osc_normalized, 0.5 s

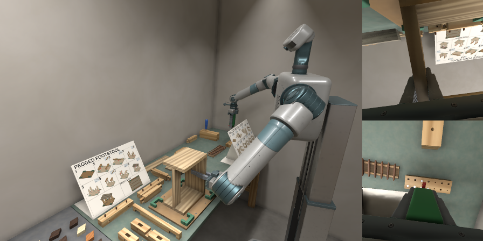R 360 -787 190, 0 0 -100, -37 -93 0, 42. L 534 26 150, 94 -35 1, 35 94 0, 18. Base. Camera 305 1106 823, 27 -91 -31, -96 -28 1

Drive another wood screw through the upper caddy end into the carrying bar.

[0.006, 0.018, -0.175, -0.009, -0.011, 0.030, 0.51, 0.000, 0.000, 0.000, 0.000, 0.000, 0.000, 1.00, 0.000, 0.000, 0.000]
